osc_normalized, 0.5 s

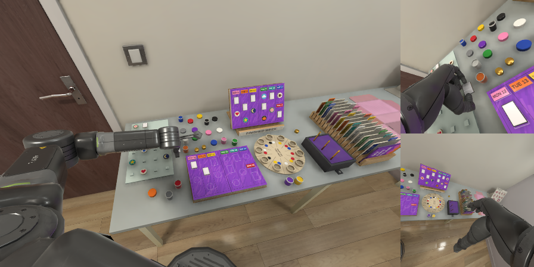R 365 -319 583, 0 0 -100, 100 0 0, 96, tips 15 -12 123, 21 106 124, 4 106 125, -13 107 122, -28 104 102. L 468 293 45, -2 -1 -100, -85 -53 2, 16, tips 17 -24 106, 17 -68 108, 6 -43 73, -10 -41 65, -22 -39 59. Base. Head 20 46. Camera 74 28 643, 64 24 -73, 35 -94 -1

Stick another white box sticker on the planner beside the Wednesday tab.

[0.002, -0.004, -0.002, 0.000, 0.000, 0.000, -1.00, 0.000, 0.000, 0.000, 0.000, 0.000, 0.000, 0.000, 0.000, 0.000, 0.000, 0.000, 0.000, 0.000, 0.000, 0.000, 0.052, -0.731, -0.004, 0.000, 0.000, 0.000, 0.67, 0.000, 0.000, 0.000, 0.000, 0.000, 0.000, 0.000, 0.000, 0.000, 0.000, 0.000, 0.000, 0.000, 0.000, 0.000, 0.000, 0.000, 0.000, 0.000, 0.000]
